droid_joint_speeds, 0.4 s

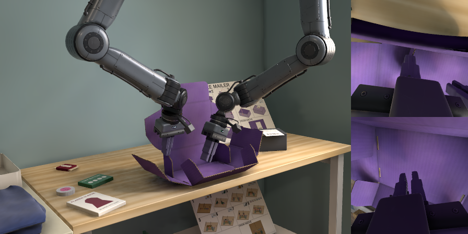R joints -11 6 -36 77 -34 -49 29, 201 34 56, -9 41 -91, 57 -73 -38, 12. L joints -10 36 -68 101 34 -59 62, 210 178 95, 33 10 -94, 33 -94 1, 0. Torso joints 776. Base. Camera -1104 466 450, 96 -24 -17, -25 -97 -4

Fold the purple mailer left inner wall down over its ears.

[-0.03, 0.39, -0.28, 0.60, 0.06, -0.28, -0.23, 0.24, 0.05, -0.11, -0.05, -0.08, 0.07, -0.02, -0.05, 1.00, 0.000, 0.000, 0.000, 0.000]
